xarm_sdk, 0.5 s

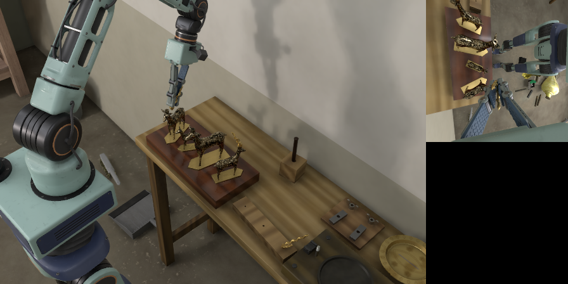R 454 82 231, -40 -7 -91, -90 -14 40, 8. Base. Camera -243 -759 1081, 52 50 -69, 69 -72 0
arm.set_servo_cartesian([454.4, 81.7, 230.9, 156.1, -0.4, -80.8])
arm.set_gripper_position(49)
base.move(0.0, 0.0, 0.0)

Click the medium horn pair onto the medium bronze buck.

arm.set_servo_cartesian([462.9, 109.4, 228.1, 156.5, -0.2, -73.9])
arm.set_gripper_position(1)
base.move(0.1, 0.0, 0.0)
